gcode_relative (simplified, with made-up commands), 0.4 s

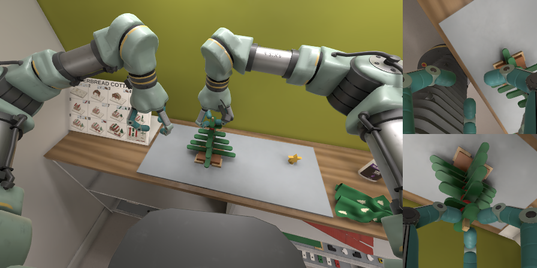R 520 21 193, 11 7 -99, 13 99 8, 23, tips 0 -21 132, 16 10 131, -16 10 131. L 447 180 220, 0 0 -100, 99 -11 0, 42, tips 0 29 132, 25 -14 132, -25 -15 132. Base. Camera 106 10 567, 69 7 -72, 11 -99 0

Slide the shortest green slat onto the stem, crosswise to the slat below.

T1 G91 G1 X-0.3 Y-7.4 Z15.3 A-0.1 B0.1 C3.0 S33.4
T1 M100 (thumb) 0.0 -5.4 0.6
T1 M100 (index) 3.8 2.7 0.6
T1 M100 (middle) -3.8 2.9 0.3
T2 G91 G1 X0.0 Y0.0 Z0.0 A0.0 B0.0 C0.0 S41.4
